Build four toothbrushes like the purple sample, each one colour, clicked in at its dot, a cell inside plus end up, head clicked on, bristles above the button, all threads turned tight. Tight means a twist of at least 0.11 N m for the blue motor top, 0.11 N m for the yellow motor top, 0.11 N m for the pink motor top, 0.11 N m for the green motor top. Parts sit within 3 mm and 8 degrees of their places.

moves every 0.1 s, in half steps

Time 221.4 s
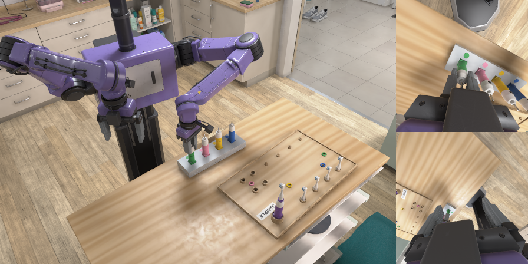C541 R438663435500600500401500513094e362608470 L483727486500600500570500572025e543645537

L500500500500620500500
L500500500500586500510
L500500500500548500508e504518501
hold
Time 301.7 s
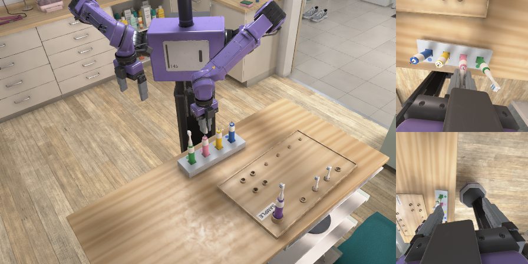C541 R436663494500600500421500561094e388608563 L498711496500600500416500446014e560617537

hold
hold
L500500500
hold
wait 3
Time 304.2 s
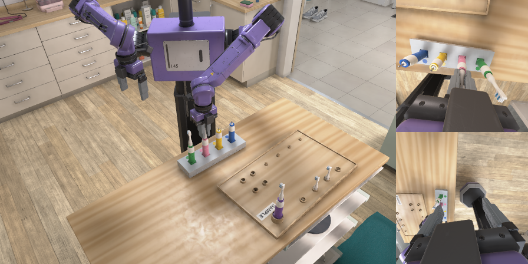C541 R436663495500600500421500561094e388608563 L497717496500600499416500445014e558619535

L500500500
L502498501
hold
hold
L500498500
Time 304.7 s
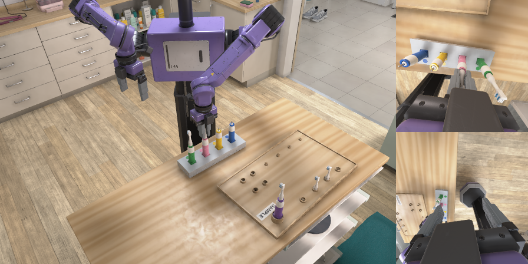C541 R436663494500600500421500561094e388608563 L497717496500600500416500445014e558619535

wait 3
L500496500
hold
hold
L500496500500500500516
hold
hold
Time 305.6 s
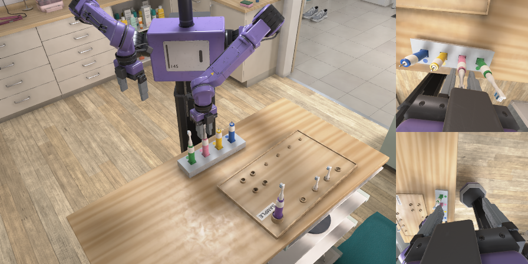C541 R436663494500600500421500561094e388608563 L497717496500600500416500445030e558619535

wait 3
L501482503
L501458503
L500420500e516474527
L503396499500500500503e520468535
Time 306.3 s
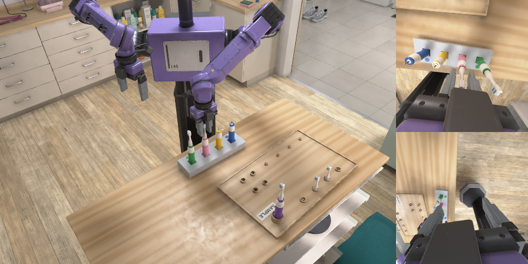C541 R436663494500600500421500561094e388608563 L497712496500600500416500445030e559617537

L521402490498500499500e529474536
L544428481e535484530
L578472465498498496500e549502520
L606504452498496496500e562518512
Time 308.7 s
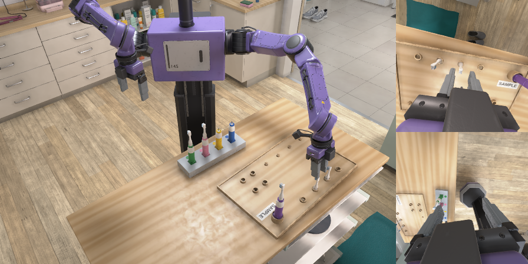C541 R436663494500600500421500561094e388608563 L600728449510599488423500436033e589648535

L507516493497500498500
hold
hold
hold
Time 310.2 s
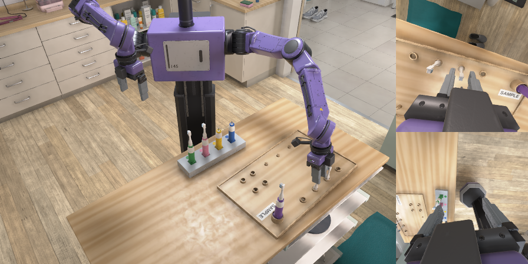C541 R436663494500600500421500561094e388608563 L600735448512598488429500430033e587651533

L500572500
L500558500
L500542500
L500524500
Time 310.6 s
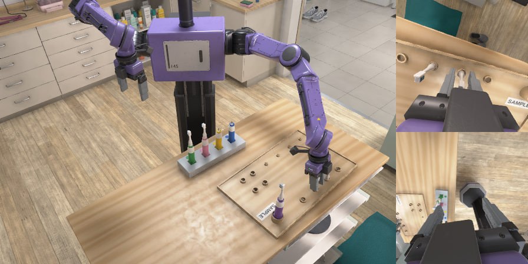C541 R436663494500600500421500561094e388608563 L600745448512598488429500430033e585656531

hold
hold
L500500500500500500467
L500500500
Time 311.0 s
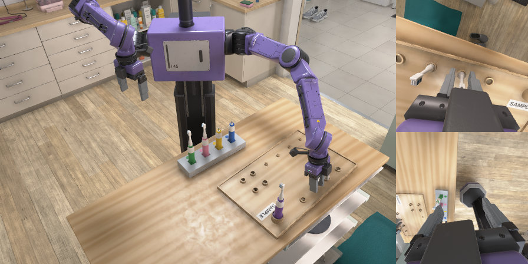C541 R436663494500600500421500561094e388608563 L600747448512598488429500430029e585657531

hold
hold
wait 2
L499482502e508494506
L492462504e514480512
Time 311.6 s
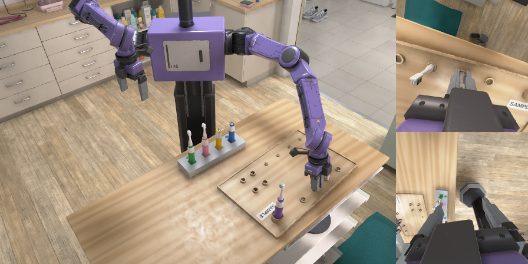C541 R436663494500600500421500561094e388608563 L600746448512598488429500430014e585657531

L473444516
L450438532500502500500
L418442551500504500500
L395446568502506501500
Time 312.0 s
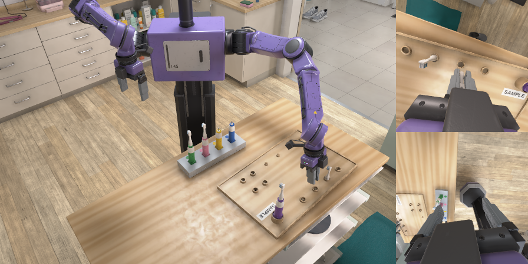C541 R436663494500600500421500561094e388608563 L595738452513598487428500430014e589649535

L378452575502506501500e516426544
L372454581502506501500e509430542
L371456583502506501500e502436537
L371458583502506501500e492436531
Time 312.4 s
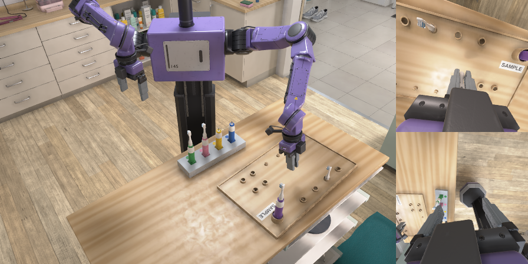C541 R436663494500600500421500561094e388608563 L576731463512598486426500433014e591637542

L371456583503506499500e485440523
L369458582503506499500e478442519
L369456582503506499500e471442515
L369458582502506501500e465442513
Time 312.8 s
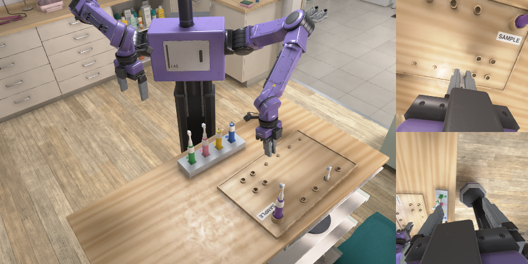C541 R436663494500600500421500561094e388608563 L557724476512598486424500435014e588628546

L371456583502506501500e457442510
L371458583502506501500e451444509
L371456583502506501500e445446507
L368458583502506501500e440448504
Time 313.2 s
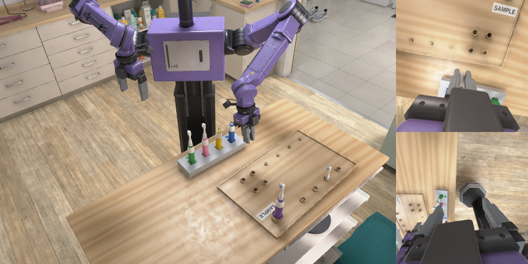C541 R436663494500600500421500561094e388608563 L538717488511598486422500437014e582619547

L369456582502506501500e435450505
L373460579502506501500e431452503
L394468566e438462503
L418480551502504501500e451472499
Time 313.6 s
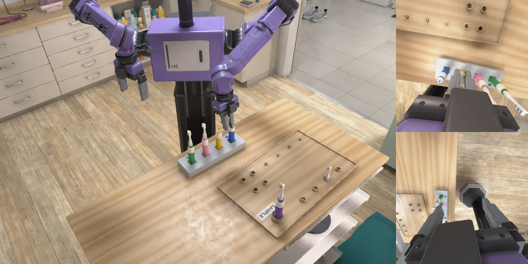C541 R436663494500600500421500561094e388608563 L519711500511598486420500440014e572612548

L449496534e467488495
L473508518
L490512508
hold
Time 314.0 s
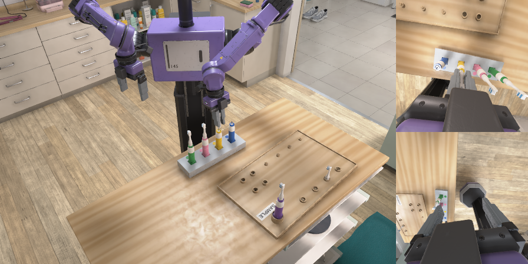C541 R436663494500600500421500561094e388608563 L513711504510599486420500441014e567610548

hold
hold
hold
hold
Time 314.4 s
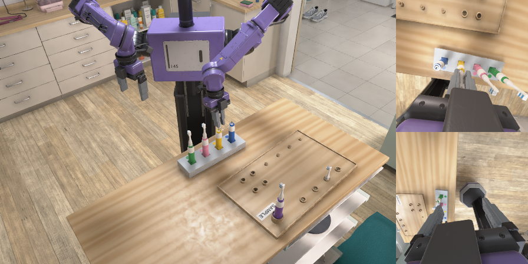C541 R436663494500600500421500561094e388608563 L513712504510599486419500441014e567610547

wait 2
L499500502498496499500
L498500503498490499500
L497502505498486499500
L497502505500486500500
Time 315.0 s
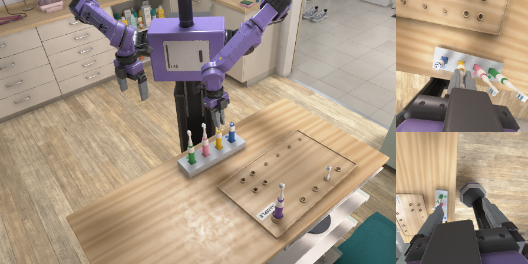C541 R436663494500600500421500561094e388608563 L512712505511598486422500437014e566609548

L497504505500490500500
L499508502
L499514502
L500520500
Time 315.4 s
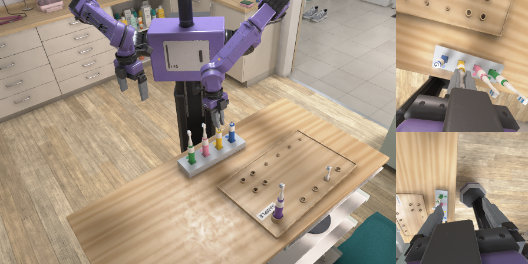C541 R436663494500600500421500561094e388608563 L512713505512598487425500434014e564609547

L500524500
L500524500e495510485
L499526502
L500526500
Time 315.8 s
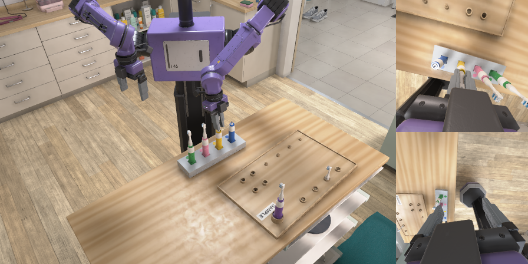C541 R436663495500600500421500561094e388608563 L512716505512598486424500434014e563610546

L500524500
L500524500
hold
hold
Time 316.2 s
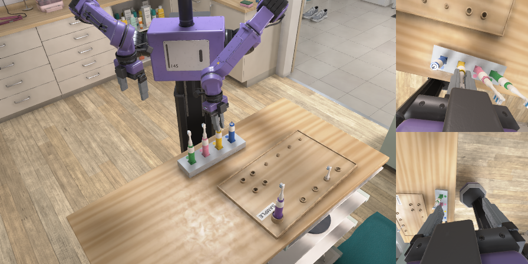C541 R436663495500600500421500561094e388608563 L512717505512598486424500434014e563610545

L500512500
L500508500
L500502500
L500498500
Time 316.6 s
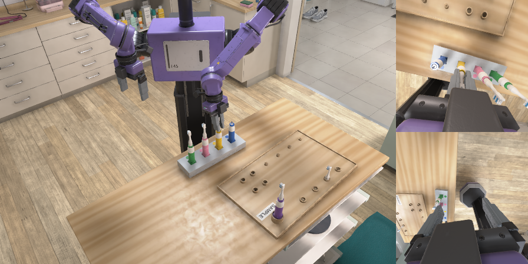C541 R436663494500600500421500561094e388608563 L512717505512598486424500434014e563610545

hold
L499496502
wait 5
L500494500
hold
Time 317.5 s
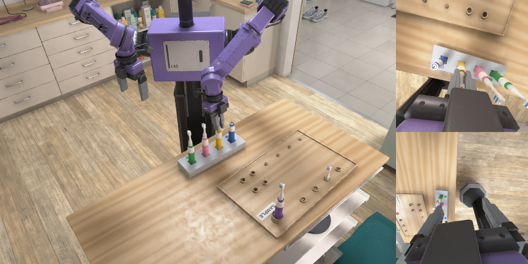C541 R436663494500600500421500561094e388608563 L512717505512598487424500434014e563610545

hold
hold
L499496502500500500516
hold
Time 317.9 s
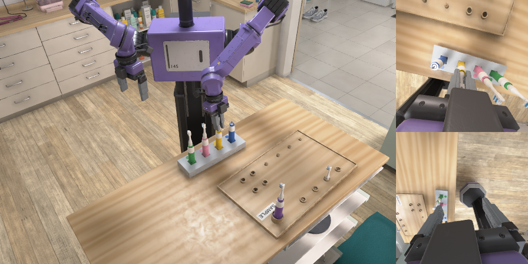C541 R436663494500600500421500561094e388608563 L512716505511598487424500434028e563610545

hold
hold
L500500500
hold
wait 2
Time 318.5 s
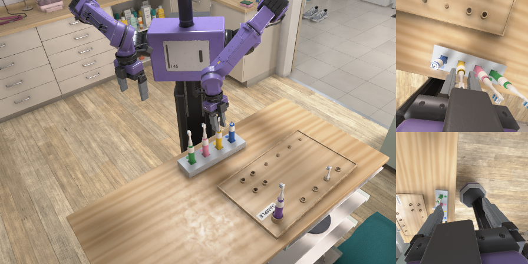C541 R436663494500600500421500561094e388608563 L512716505511598487425500434030e563610545

L500482500
L500460500e516492520
L500422500e526482536
L503396499500498500503e535480549
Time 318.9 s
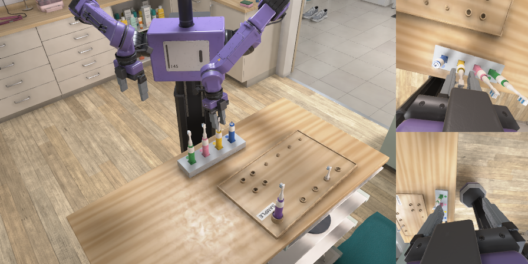C541 R436664494500600500421500561094e388608563 L512712505512598487424500435030e565609548

L520400494
L543428485502500501500
L576470469503500502500
L604506456505502503500e579538511
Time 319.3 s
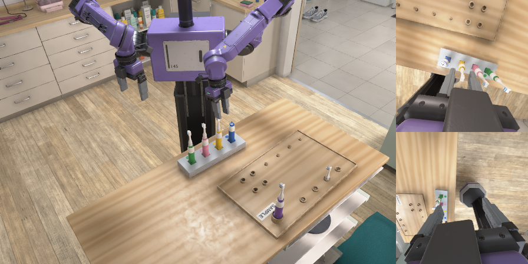C541 R436663495500600500421500561094e388608563 L517699503511599487425500434033e572608554

L626528447505502503500e587552507
L635538445505502503500e588560505
L638542443505500503500e581562508
L639544446505500503500e574564508
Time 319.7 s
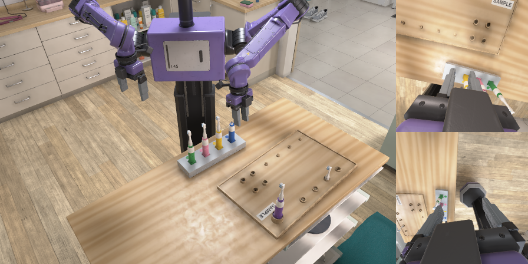C541 R436663494500600500421500561094e388608563 L536703495508599490424500435033e585616555

L637544444505500503500e565564507
L638544443505500503500e558564507
L638544443505502503500e548562503
L641544442e542560499
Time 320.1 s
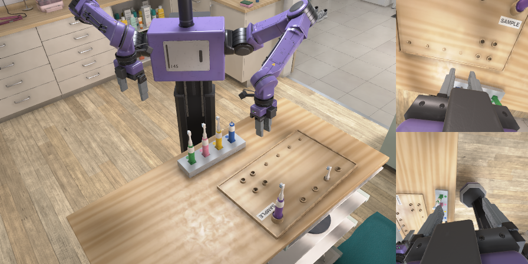C541 R436663494500600500421500561094e388608563 L556710486506600493424500435033e595626556

L640542444505502503500e533556493
L640542444e525554488
L638542443505500503500e514550478
L638542443503500502500e509550472
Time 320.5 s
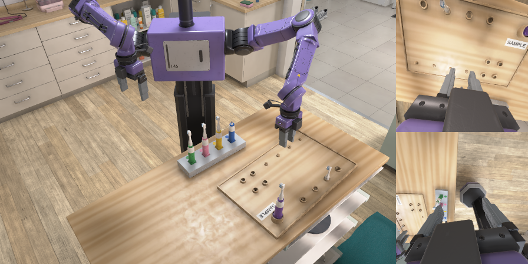C541 R436663494500600500421500561094e388608563 L577716477504600496423500436033e599634555

L638542443503500502500e500548464
L638542443503500502500e492550454
L638542443503500502500e483554446
L633540444503502502500
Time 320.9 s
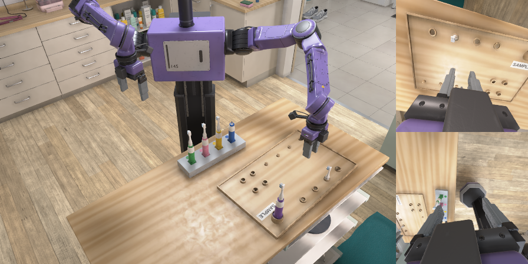C541 R436663494500600500421500561094e388608563 L598723468501600499423500436033e599642549

L613536452503502502500
L585532462
L550526475
L524522485
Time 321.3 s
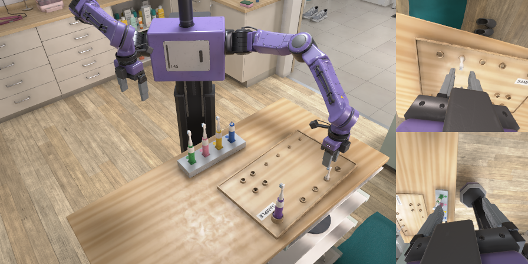C541 R436663494500600500421500561094e388608563 L613728462500600501423501436033e594650540

L509516494
hold
hold
hold
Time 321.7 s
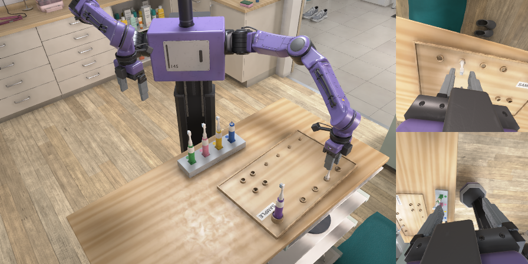C541 R436663494500600500421500561094e388608563 L614730461500600500423500436033e594651539

hold
hold
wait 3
L500508500
L500520500
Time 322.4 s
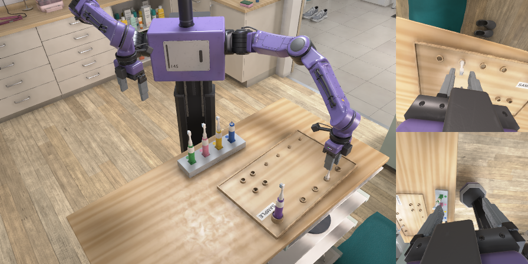C541 R436663494500600500421500561094e388608563 L614730461500600500423501436033e594651539

L500540500
L501560498
L503572499
L503578499
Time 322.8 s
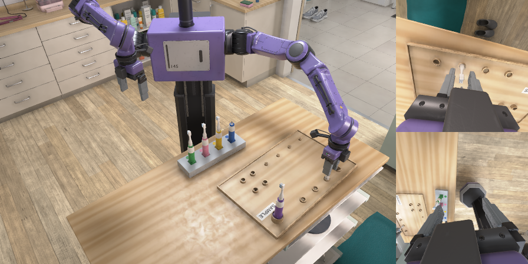C541 R436663494500600500421500561094e388608563 L614739461500600501423501436033e592655537

L502566501
L500550500
L500528500
L500514500
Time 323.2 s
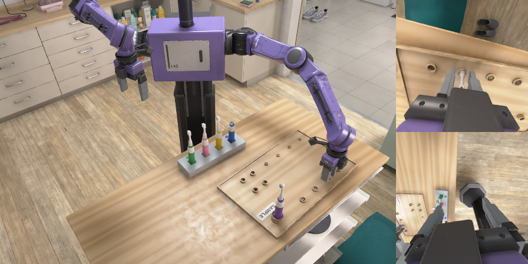C541 R436663494500600500421500561094e388608563 L614747461500600500423501436033e591660535

hold
L500502500500500500467
hold
hold
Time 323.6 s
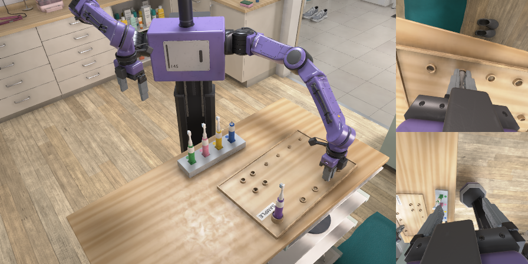C541 R436663494500600500421500561094e388608563 L614747461500600500423500436014e591660535

hold
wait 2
L499480502
L495462504
L475444517e528452533
